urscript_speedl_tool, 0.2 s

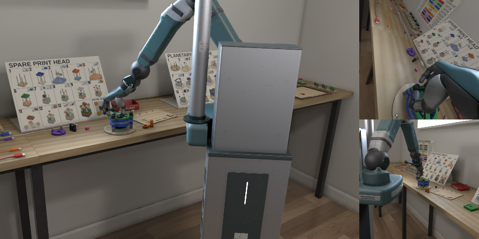R -253 487 1395, 0 100 0, -95 0 31, 14, tips 17 26 106, 18 67 108, 7 43 74. Base. Camera 558, 1 33 94, 100 -4 0

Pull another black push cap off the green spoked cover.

speedl(in_tool([-0.002, -0.003, 0.034, 0.02, 0.01, -0.01]), a=5)
rq_move(216)
set_thumb([0.000, 0.000, 0.000])
set_index([0.000, 0.000, 0.000])
set_middle([0.000, 0.000, 0.000])
set_base([0.000, 0.000, 0.00])
